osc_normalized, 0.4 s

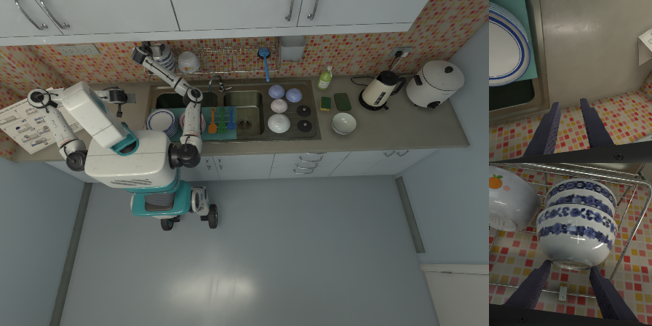R 723 -26 408, 85 -1 -53, 1 100 1, 69. L 482 178 257, 53 31 -79, -17 95 26, 36. Base. Camera -401 -489 1350, 39 0 -92, -4 -100 -2

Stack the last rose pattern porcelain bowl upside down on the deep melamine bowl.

[0.023, 0.023, -0.142, -0.044, 0.017, 0.027, 0.07, 0.000, 0.000, 0.000, 0.000, 0.000, 0.000, 0.44, 0.000, 0.000, 0.000]
